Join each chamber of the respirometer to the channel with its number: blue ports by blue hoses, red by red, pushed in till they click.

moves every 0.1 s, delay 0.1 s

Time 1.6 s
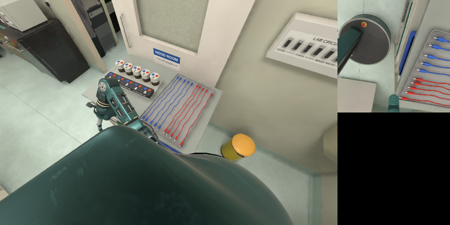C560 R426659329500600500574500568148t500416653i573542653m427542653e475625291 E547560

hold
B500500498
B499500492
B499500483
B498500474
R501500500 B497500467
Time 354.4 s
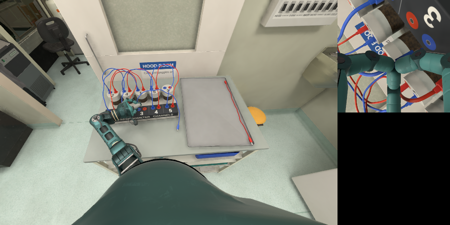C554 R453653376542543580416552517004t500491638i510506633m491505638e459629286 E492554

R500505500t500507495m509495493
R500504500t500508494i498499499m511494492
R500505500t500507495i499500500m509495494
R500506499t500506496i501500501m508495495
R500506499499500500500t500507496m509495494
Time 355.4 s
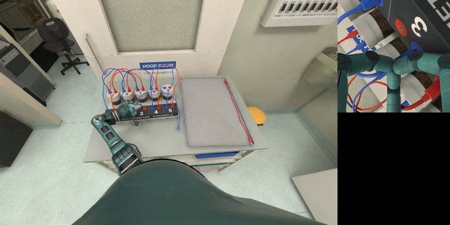C554 R452657376540550577414550512002t500492638i507504633m491505639e459629287 E492554

R501514499487500505500
R501516499488499505500
R501518499489499503500
R501517499492500502500
R501518498494500501500
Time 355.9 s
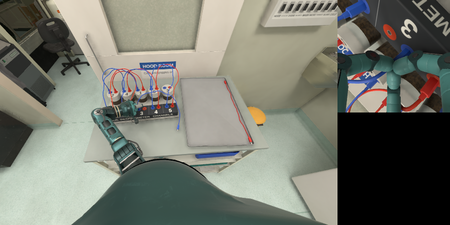C554 R452659376534567566410543503002t500491638i507504633m490506639e460628289 E492554

R501519498
hold
R501518497
R501515497
R501511497
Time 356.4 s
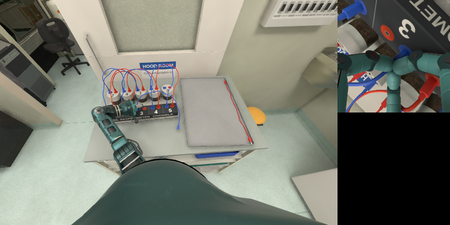C554 R452660376533568566409541503003t500491638i507504633m490506638e460628290 E492554

R501509497
hold
hold
R501505498499500499500t500511492m515492489
R500501500499500500500t500505494i500500499m509495492
R500499499t500495497i506504502m499500496
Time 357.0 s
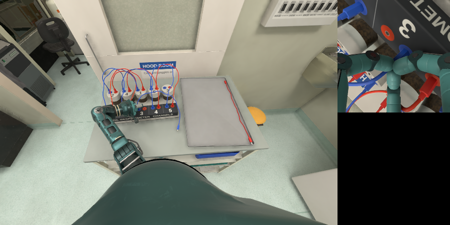C554 R452659375533569565409541502003t500491639i507504633m490506638e461628289 E492554

R499498497500500500500t500489499i510506504m493504498
R496488491t500488500m492505499
R493477485t500492500m492505500
R489466479500499500500
R488458474t500500499m499501500
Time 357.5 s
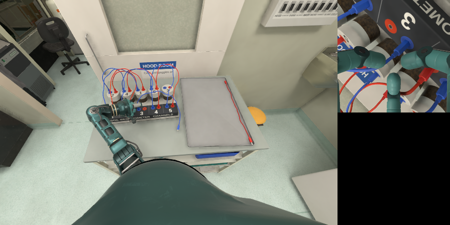C554 R449650369532569565409541502025t500479637i517510637m482511636e460630285 E492554

R491454473499498499500
R499457475497496499500
R521475484491497500500
R542494494484498501500
R553504500481498501500
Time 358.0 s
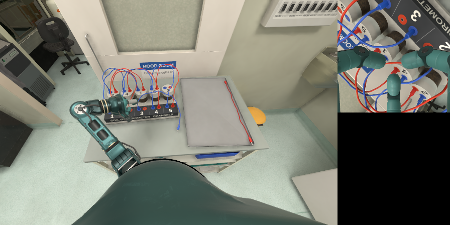C554 R456634359529577557409540492024t500480636i517510637m482511636e462632284 E492554

R555506502481497501500
R555507501481497501500
R553507500481497502500
R552509499481496502500
R551511500481496502500
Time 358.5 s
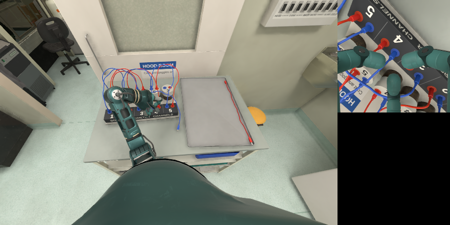C554 R484638358522594527409530473024t500480636i517510637m482511636e477633292 E492554

R547516501481497502500
R542520501482497503500
R537523501482498505500
R533525501482499507500
R529525501483501508500
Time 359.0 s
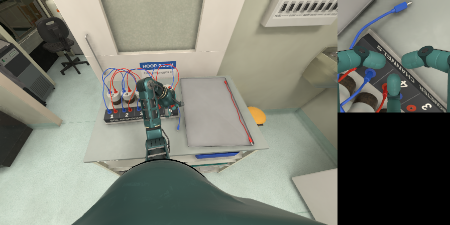C554 R506650357513599494408510461024t500480636i517510637m482510636e491631299 E492554

R525525501484503508500
R521524501485505509500
R518521501486506509500
R514516501489505508500
R510511501492504506500
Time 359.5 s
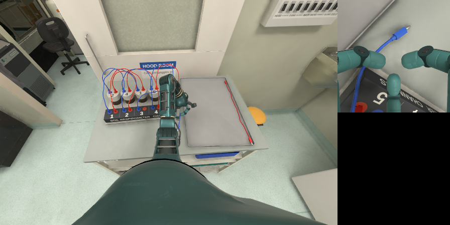C554 R516661356497595468406486469024t500480636i517510637m482510636e499625306 E492554

R505506500496503503500
hold
hold
R500499500
R500500500501499500500t500498500i502501500m499501500
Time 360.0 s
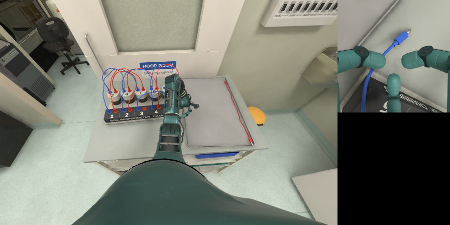C554 R518663356492593463406481473024t500480636i517510637m482510636e502622309 E492554

R500500498503496499500
R499499495505492499500
R498498493507489499500
R497498491509486498500
R497499490510485498500
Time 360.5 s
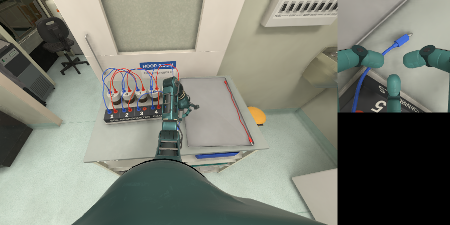C554 R518662354498596471410485459028t500478636i519511637m481511636e501627304 E492554

R498499490511485498500
R498500491511484498500
R498501491511484498500
R498501491510485498500
R498502491510485497500
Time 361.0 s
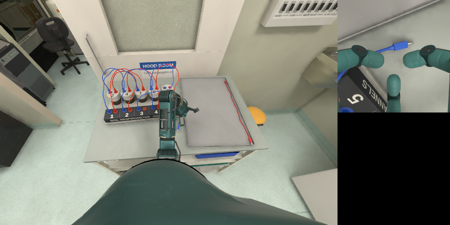C554 R517662350507599492426500433028t500478636i519511637m481511636e499639288 E492554

R498503491511485497500
R498503491511485498500
R498504491511485498500
R499504491510486497500
R499504492508488498500
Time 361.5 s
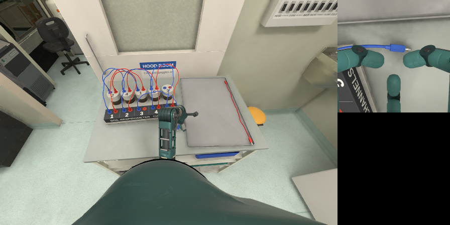C554 R516664346512598515448519417028t500478636i519511637m481511636e499647270 E492554

R499503495507491499500
R499502498
hold
R500500500500500500500
hold
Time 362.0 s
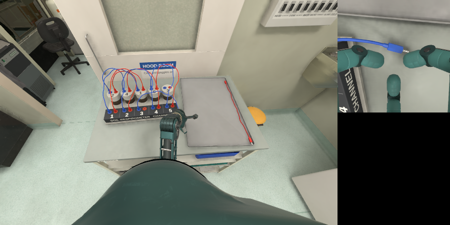C554 R515665344511596524458526413028t500478636i519511637m481511636e499649259 E492554

R500502500
R501509502
R502516504
R502520505
R502521506
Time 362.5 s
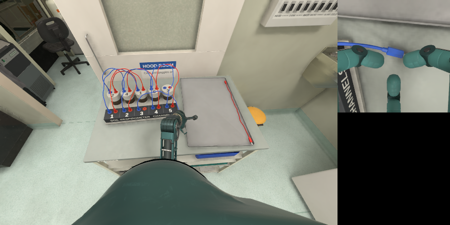C554 R516671346511596524458526413028t500478636i519511637m481511636e499649258 E492554

R502518505
R502515504
R502513503
R501511502
R501507501
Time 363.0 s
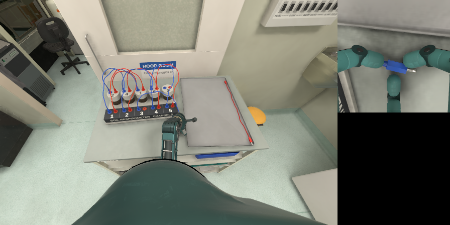C554 R517678348511596524458526413028t500478636i519511637m481511636e499649257 E492554

hold
hold
R500503500499500500500t500503500i498499500m502499500
R499504501499501500500t500505500i496498500m504498500
Rt500505500
Rt500504500i497498501m503498501
